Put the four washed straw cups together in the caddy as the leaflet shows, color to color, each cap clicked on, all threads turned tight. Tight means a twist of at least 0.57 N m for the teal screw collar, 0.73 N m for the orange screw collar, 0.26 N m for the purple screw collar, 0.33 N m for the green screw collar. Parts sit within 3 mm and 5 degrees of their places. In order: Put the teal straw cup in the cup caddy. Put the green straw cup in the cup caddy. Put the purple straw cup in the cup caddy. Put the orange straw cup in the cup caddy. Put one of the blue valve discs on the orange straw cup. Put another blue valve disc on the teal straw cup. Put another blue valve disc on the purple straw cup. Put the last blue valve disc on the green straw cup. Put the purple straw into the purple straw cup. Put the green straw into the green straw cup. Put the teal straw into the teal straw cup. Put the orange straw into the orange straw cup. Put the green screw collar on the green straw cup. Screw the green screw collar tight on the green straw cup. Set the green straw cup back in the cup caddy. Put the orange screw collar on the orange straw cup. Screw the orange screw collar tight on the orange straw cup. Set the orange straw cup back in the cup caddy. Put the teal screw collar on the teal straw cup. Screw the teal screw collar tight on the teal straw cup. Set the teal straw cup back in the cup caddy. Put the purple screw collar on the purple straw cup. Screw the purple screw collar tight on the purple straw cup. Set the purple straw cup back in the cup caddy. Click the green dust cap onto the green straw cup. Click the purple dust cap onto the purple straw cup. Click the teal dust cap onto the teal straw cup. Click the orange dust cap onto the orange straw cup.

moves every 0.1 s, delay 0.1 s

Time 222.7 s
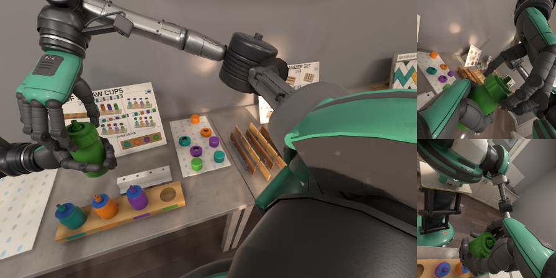C543 R438554316496600495490495401057t515513624i521584626m504585625r488581621l473582609e518532344 L444570311589508455455495411012t516473622i521440624m505452621r488446621l473433609e400569228 E456542

R501500500t501525495i499484498m501492499
Rt502530492i499481497m501490498 L500500500
Rt501520496i499486498m501492499
Rt501513498i500487499m500491499r500496500l500496500
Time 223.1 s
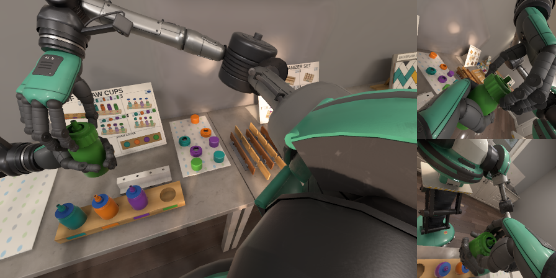C543 R438554316496600495489495401050t515519624i521583625m504585625r488579621l473581609e518532344 L444570311589509455455496411012t516473622i521440624m505452621r488446621l473433609e400569228 E456542

Rt500508499i500490500m500493500
Rt500506499i500492499m500494499r500499500 Lt499475493i500512496l501503499
R501500500500507500500t500505499i499494499m500495499 L500499499500498500500e497497495
R501500499500520499500t500504499 L500499500500494500500
R500500499499533499500t501504500i499495500m500496500 L501499501501490501500i499509498m500502499
